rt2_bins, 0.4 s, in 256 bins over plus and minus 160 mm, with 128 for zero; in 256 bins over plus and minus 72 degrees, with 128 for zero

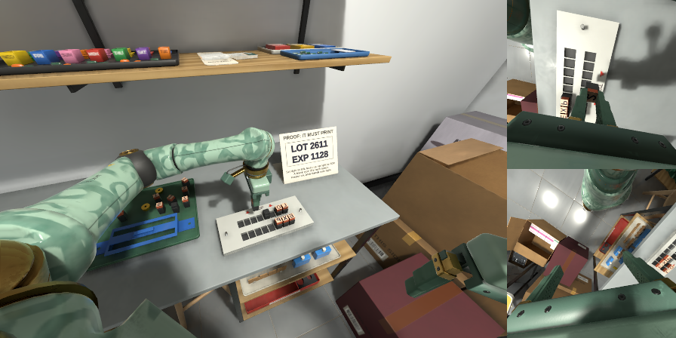R 328 -199 1057, -1 0 -100, 0 100 0, 110. L 481 187 914, 0 0 -100, 75 66 0, 17. Base. Head 26 40. Camera 158 37 1345, 69 33 -64, 43 -90 0

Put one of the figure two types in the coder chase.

0 128 128 128 128 128 128 0 129 116 121 128 128 133 255 128 128 128 128 128
